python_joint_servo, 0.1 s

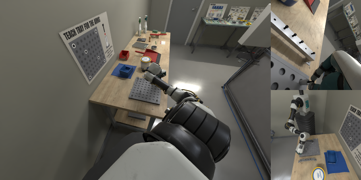R joints 0 51 89 7 -90 60, 338 -638 962, -30 -17 -94, 39 -92 4, 0, tips 15 36 125, 17 55 126, 7 44 69, -10 40 62, -21 40 56. Torso joints 444. Base. Head -43 50. Camera 47 -58 1542, 47 -43 -77, -68 -74 0
arm.servo_j([0.008, 0.884, 1.551, 0.122, -1.566, 1.049])
arm.gripper.move(0.000)
arm.move_thumb(0.015, 0.036, 0.125)
arm.move_index(0.017, 0.055, 0.126)
arm.move_middle(0.007, 0.044, 0.069)
arm.move_ring(-0.010, 0.040, 0.062)
arm.move_little(-0.021, 0.040, 0.056)
torso.move(0.444)
base.move(0.000, 0.000, 0.000)
head.move(-0.744, 0.875)

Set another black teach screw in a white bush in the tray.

arm.servo_j([0.009, 0.876, 1.544, 0.114, -1.559, 1.047])
arm.move_thumb(0.015, 0.040, 0.124)
arm.move_index(0.017, 0.050, 0.124)
arm.move_ring(-0.010, 0.041, 0.062)
